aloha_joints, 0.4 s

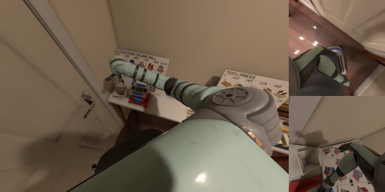R joints 44 21 -37 90 48 -107 78, 540 -111 1074, 0 -12 -99, 100 -1 0, 81, tips 12 -19 99, 18 97 100, 3 98 101. L joints -7 9 -23 31 93 -17 68, 161 205 617, 53 -68 -51, 27 -43 86, 81, tips 13 10 103, 18 -89 104, 3 -90 105. Torso joints 444. Base. Head -29 57. Camera 54 -32 1562, 47 -26 -84, -48 -88 0
[-0.120, 0.160, -0.402, 0.548, 1.619, -0.297, 1.181, 1.00, 0.013, 0.010, 0.103, 0.018, -0.089, 0.104, 0.003, -0.090, 0.105, 0.764, 0.375, -0.648, 1.578, 0.830, -1.866, 1.358, 1.00, 0.012, -0.019, 0.099, 0.018, 0.097, 0.100, 0.003, 0.098, 0.101, 0.444, 0.000, 0.000, 0.000, -0.499, 0.999]

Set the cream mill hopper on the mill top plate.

[-0.120, 0.160, -0.401, 0.548, 1.621, -0.298, 1.179, 1.00, 0.013, 0.010, 0.103, 0.018, -0.089, 0.104, 0.003, -0.090, 0.105, 0.727, 0.241, -0.692, 1.344, 0.599, -1.734, 1.586, 1.00, 0.012, -0.019, 0.099, 0.018, 0.097, 0.100, 0.003, 0.098, 0.101, 0.444, 0.000, 0.000, 0.000, -0.499, 0.999]
